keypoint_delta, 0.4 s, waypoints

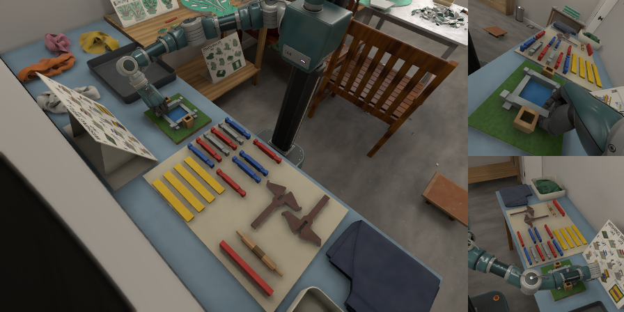R -265 788 792, 15 97 17, 71 2 -71, 6, tips 15 31 124, 16 59 126, 6 44 72, -10 41 64, -21 39 58. Base. Camera 835, 5 82 57, 100 -6 0

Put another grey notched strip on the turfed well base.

R501508499503500497497500504t500503500i501497499m500500500r500500500l500500500
